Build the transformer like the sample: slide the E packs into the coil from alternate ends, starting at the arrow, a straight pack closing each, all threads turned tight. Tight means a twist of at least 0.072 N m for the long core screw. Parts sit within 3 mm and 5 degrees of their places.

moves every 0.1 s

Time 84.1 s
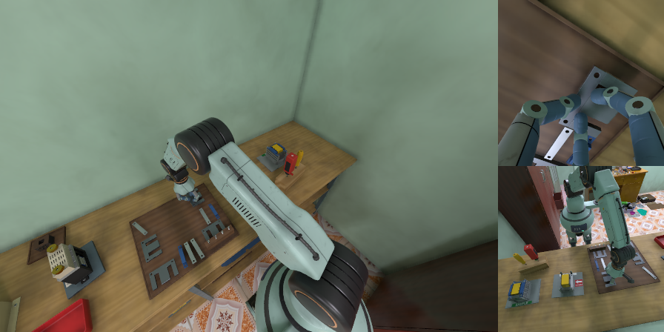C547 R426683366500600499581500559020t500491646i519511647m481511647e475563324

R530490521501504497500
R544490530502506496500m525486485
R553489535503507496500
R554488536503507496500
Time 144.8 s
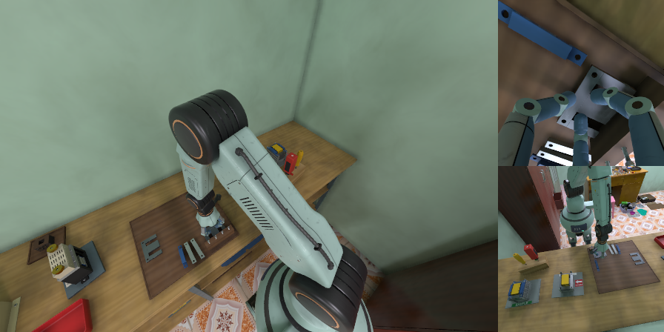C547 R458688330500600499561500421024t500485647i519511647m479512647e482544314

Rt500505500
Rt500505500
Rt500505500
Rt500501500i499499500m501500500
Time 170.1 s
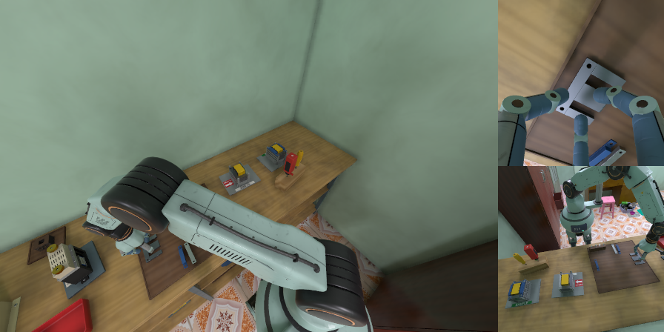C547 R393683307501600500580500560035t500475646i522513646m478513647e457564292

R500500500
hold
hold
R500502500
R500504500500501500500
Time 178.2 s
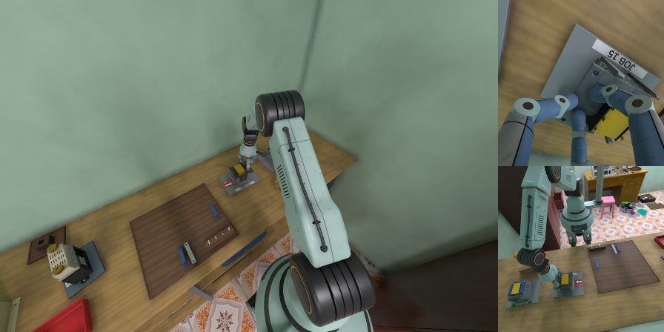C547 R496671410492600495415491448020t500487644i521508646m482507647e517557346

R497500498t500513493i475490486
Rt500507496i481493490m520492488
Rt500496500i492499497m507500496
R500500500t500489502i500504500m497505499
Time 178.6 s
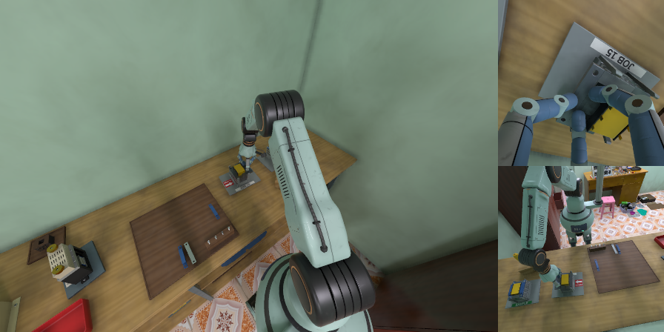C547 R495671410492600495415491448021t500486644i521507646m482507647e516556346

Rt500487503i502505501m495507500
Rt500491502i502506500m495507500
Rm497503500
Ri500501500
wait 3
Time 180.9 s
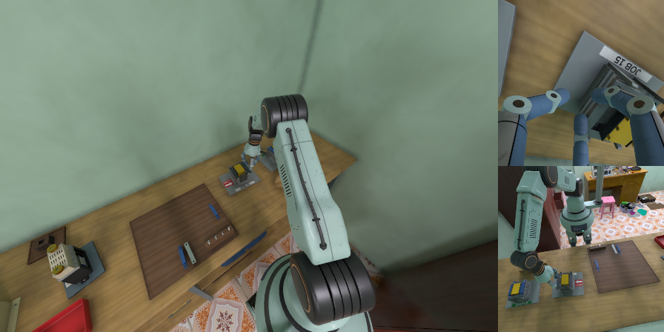C547 R500673412488599492415485449032t500476646i520511646m479512646e520560349

R492499495i500501500
R494499496i501502500m500501501
R496499498
R497500499
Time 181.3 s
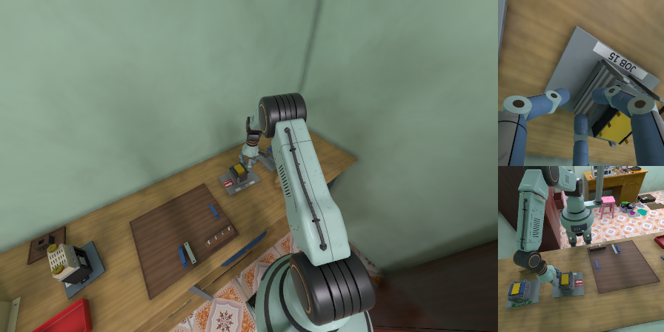C547 R498672411488599492415485449032t500476646i521511646m479512647e519559348

R498500499
Ri500502501
hold
hold
R504497502m500502500
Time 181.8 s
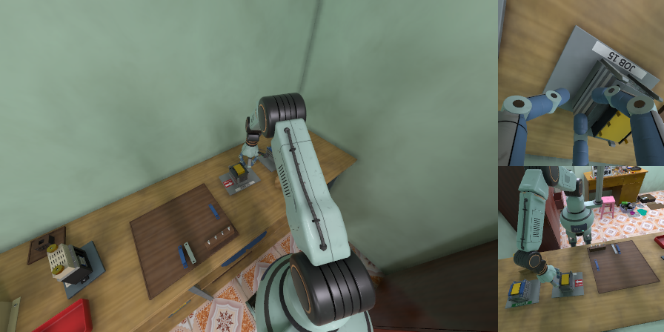C547 R497672411488599492415485449032t500476646i521511647m479511647e518559348

R507494504i500503500
R507493504i500501500
R504491502500501500500t500494500i505502500m495502500
R499481497500503500500t500482500i516508500m484508500
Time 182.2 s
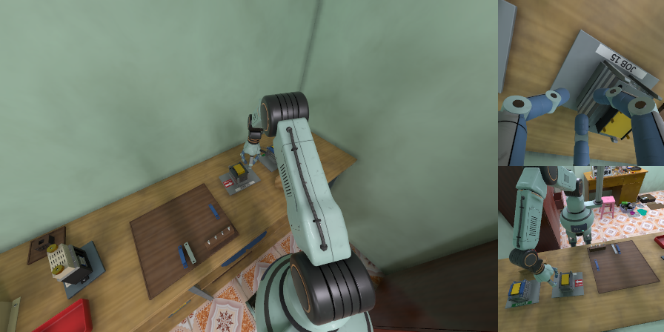C547 R500669412488599492415485450035t500474646i522514647m479513647e520558348

R494472490499508499500t500472500i525513500m475514500
R484479474498520498500t500468500i529516500m471516500
R474492459497531497500t500478500
R467498448496539496500
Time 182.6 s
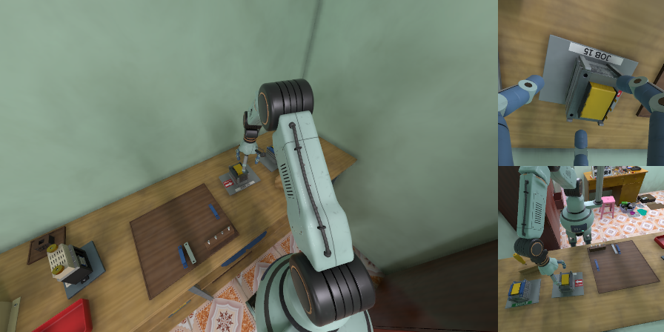C547 R493662401488599493404487475102t500440647i551529648m450529648e517547340

R464499443495544496500i504502499
R463500440495546496500
R463500440495546496500
R464500441496545497500
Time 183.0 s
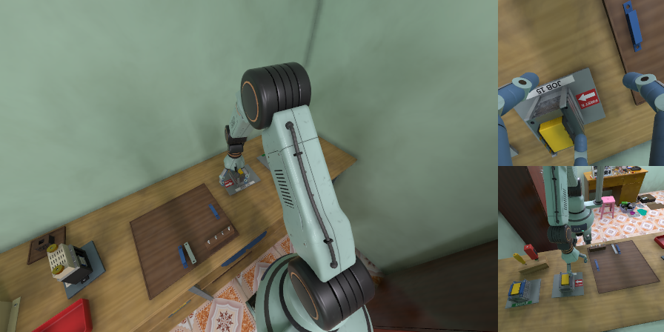C547 R478662376491599494409494541110t500437647i554531647m446531647e509536326

R463499441496546497500
R463499441496546497500
R463500440496546497500
R463500441496546497500
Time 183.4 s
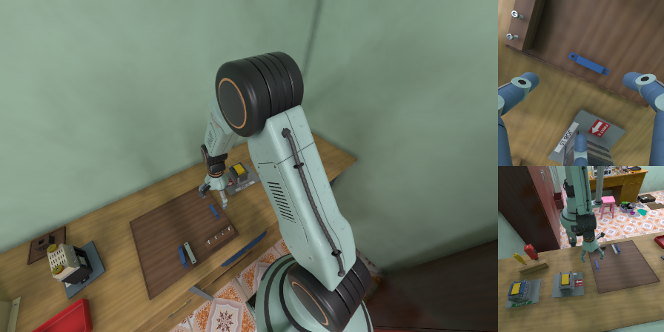C547 R463661351493600495455501589110t500437647i554531647m446531647e501530313

R462499441496546497500
R462500440497546497500
R463500441497546498500
R463501440497547498500
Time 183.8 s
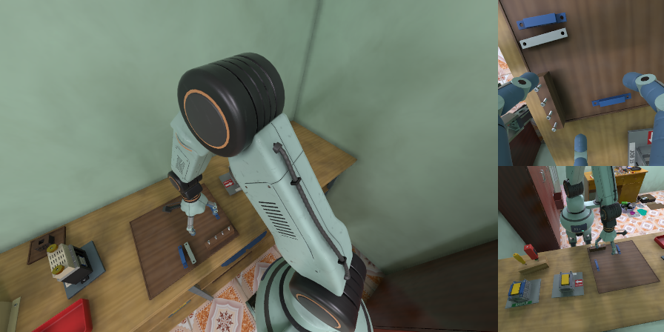C547 R447661325495600496522505597110t500437647i554531647m446531647e493528301

R464504442497546498500
R466514446498542498500
R471526454498535498500
R481537471499523499500
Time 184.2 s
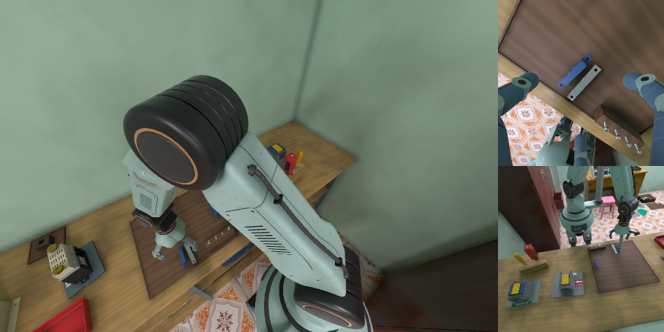C547 R433667302497600497574504567110t500437647i554531647m446531647e481533291

R492541487499511500500
R497534496
R499522499500501501500
R500511500
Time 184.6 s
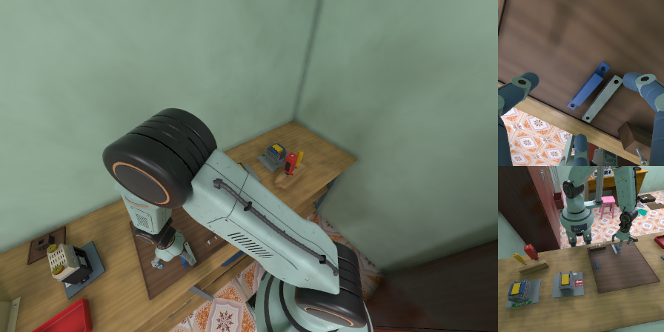C547 R431681299497600497580504559110t500437647i554531647m446531647e472542292

R501504500
hold
hold
hold
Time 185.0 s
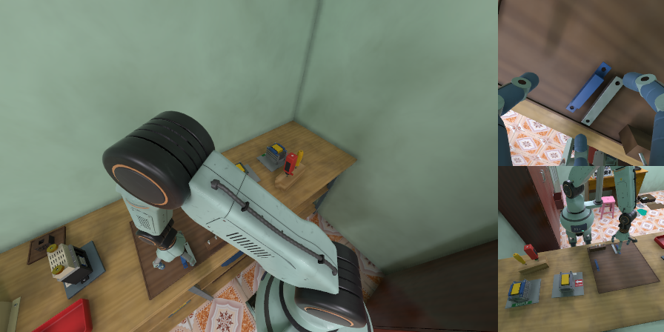C547 R431682299497600497580505559110t500437647i554531647m446531647e471543292

R500502500
R500505501
R501508501499501499500
R501510500
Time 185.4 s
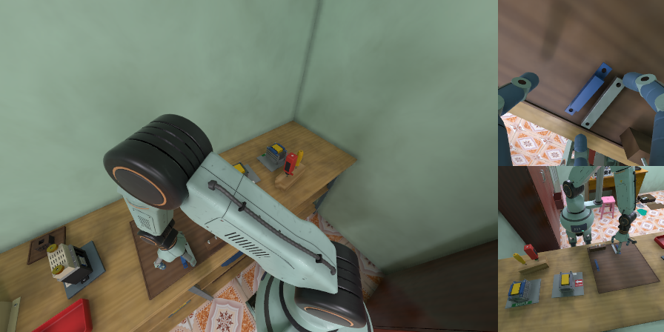C547 R432685299497600496581504559110t500437647i554531647m446531647e470544293

R500510500500500500500
R500508500t500507500i495497500m504498500
R500505500t500513500i490494500m509495500
R500503500i490494500m509495500
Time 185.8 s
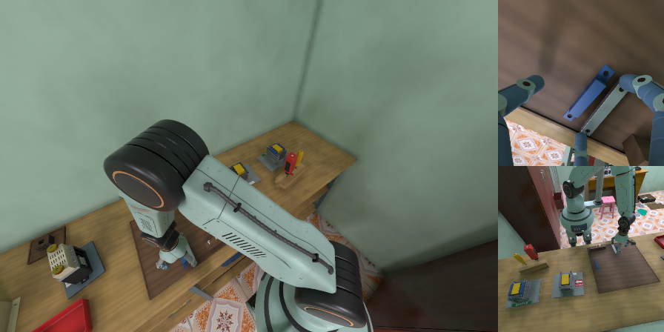C547 R431688299497600496581504559096t500446647i549528647m450528647e468547293

Ri490494500m510495500
R500501500t500503500i489494500m510495500
Rt500503500i499501500m500501500
Rt500505500
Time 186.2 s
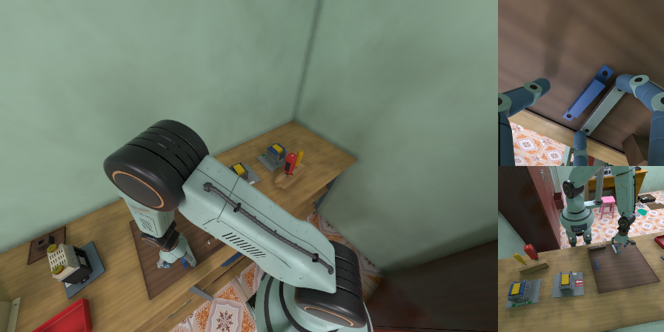C547 R431688299497600497581504559091t500451647i548526647m451527647e468547293

hold
R500500500t500504500
Rt500505500
R500500500t500503499i494497500m505498500
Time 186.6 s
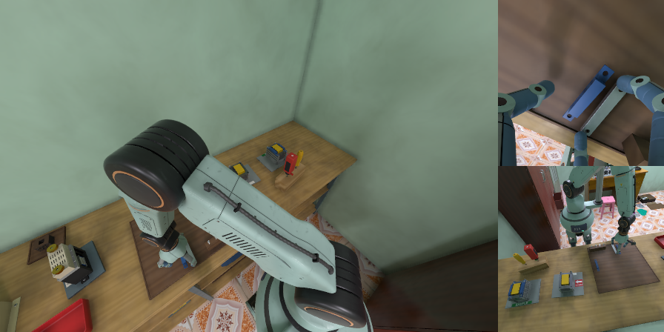C547 R431688299497600497581504559088t500457647i548527646m450528647e468547293

Rt500505499i490494500m510495500
R500499500t500507498i485492499m515492499
R500498500
R500496500
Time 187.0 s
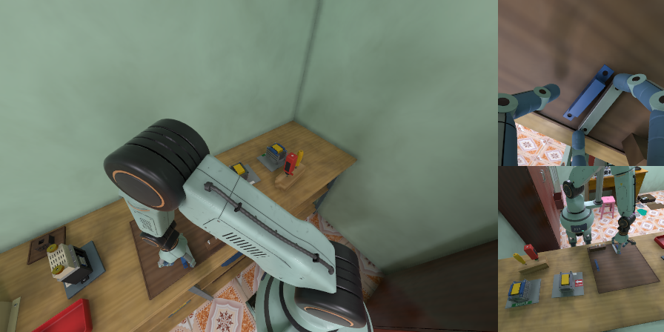C547 R432687299497600496581504559080t500464645i548523647m451524647e469546293

R500488500
R500480501
R503474508
R507474518501501498500
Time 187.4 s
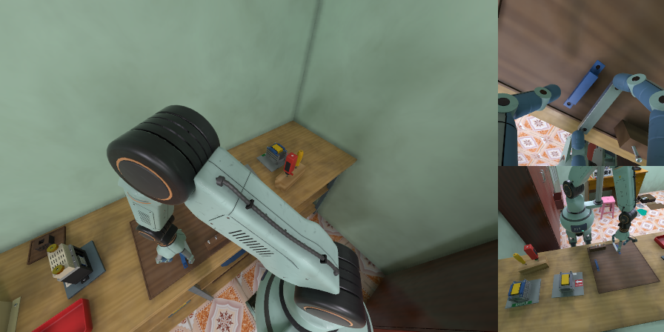C547 R432678301497600497581504559080t500465645i548522647m451524647e473541293

R513482536501502497500
R518492552502503496500
R522496562503503496500
R523496564503503495500
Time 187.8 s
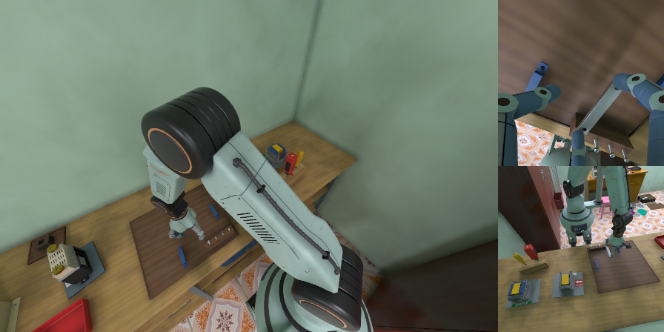C547 R441674324502600499583498555079t500465645i548522647m451523647e480539301

R524497565503503495500
R523497565503503495500
R524497566504503495500
R524496566504503495500
